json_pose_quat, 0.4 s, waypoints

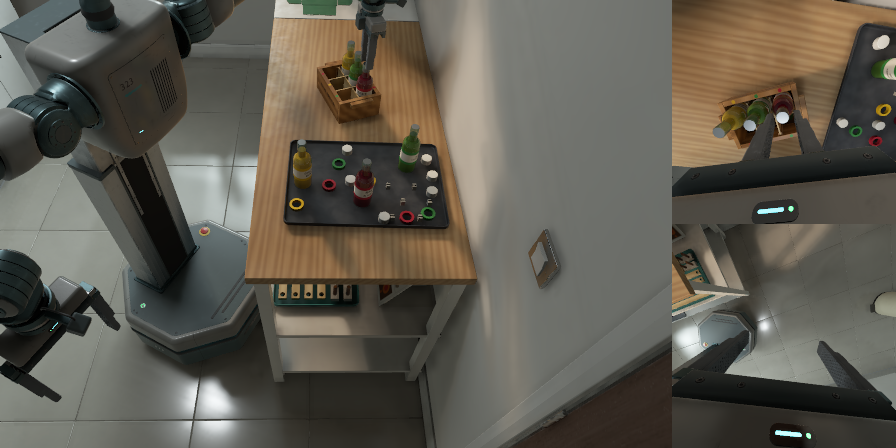R 414 -550 1151, 0 0 -100, 0 -100 0, 128. L 441 596 1056, 0 0 -100, 68 -73 0, 36. Base. Camera 903 -629 1941, -24 54 -80, 89 45 4
{"right": {"position": [0.414, -0.550, 1.151], "rotation": [0.000, -1.000, 0.000, 0.001], "gripper": 0.128}, "left": {"position": [0.441, 0.596, 1.056], "rotation": [0.001, 0.931, 0.366, 0.000], "gripper": 0.036}, "base": [0.000, 0.000, 0.000]}

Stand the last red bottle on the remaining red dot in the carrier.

{"right": {"rotation": [0.000, -1.000, 0.000, 0.000]}, "left": {"position": [0.472, 0.529, 1.115], "rotation": [0.002, 0.931, 0.366, -0.001], "gripper": 0.042}}
